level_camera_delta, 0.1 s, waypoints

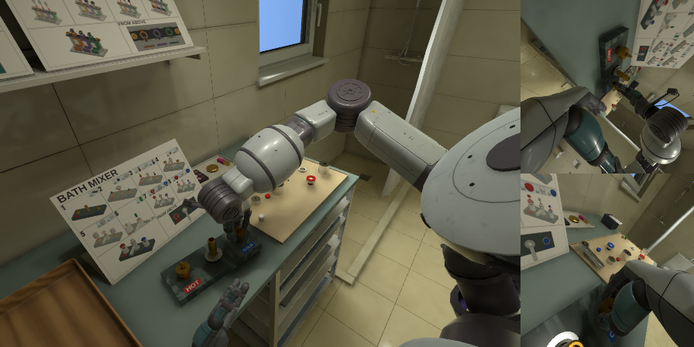R -84 637 607, -2 100 -1, 37 2 93, 28, tips 22 33 153, 34 77 154, 9 85 153. L -60 532 335, 51 -52 68, 4 -78 -63, 119, tips 21 14 152, 30 -130 154, 6 -130 154. Base. Camera 1504, -1 56 83, 100 1 0

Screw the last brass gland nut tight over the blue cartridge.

R503500502501537497485t499515496i499493498m500496499 L500500500501499500500t500500500 B500500500
